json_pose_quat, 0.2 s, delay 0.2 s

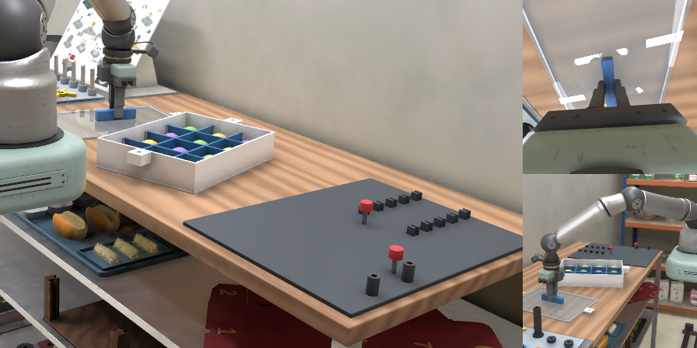R 534 483 29, 0 0 -100, -12 -99 0, 18. Base. Camera -457 -1086 499, 65 69 -31, 74 -66 8
{"arm": {"position": [0.534, 0.483, 0.029], "rotation": [0.002, -0.998, 0.062, 0.001], "gripper": 0.018}, "base": [0.000, 0.000, 0.000]}

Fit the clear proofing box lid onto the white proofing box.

{"arm": {"position": [0.534, 0.483, 0.060], "gripper": 0.000}}
